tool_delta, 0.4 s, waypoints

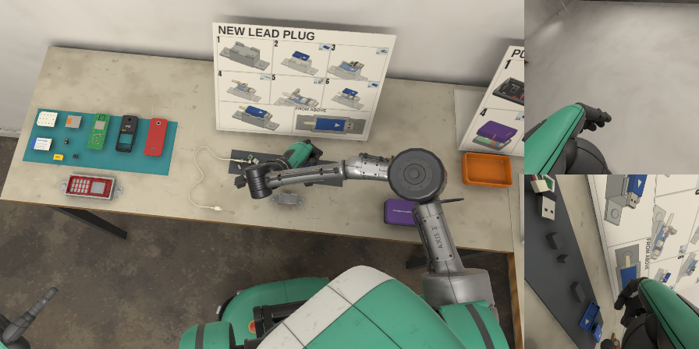R 149 973 337, 73 68 -11, 15 0 99, 27, tips 16 18 107, 16 76 108, 6 44 74, -10 40 66, -22 39 60. L -444 765 34, 35 -6 94, 89 35 -30, 96, tips 15 12 123, 21 -106 124, 4 -106 125, -13 -107 122, -28 -104 102. Camera 1012, 1 95 31, 100 -1 0

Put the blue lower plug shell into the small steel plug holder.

R530499512501503501501t500499500i500500500m499500500r500500500l501500500 L500500500
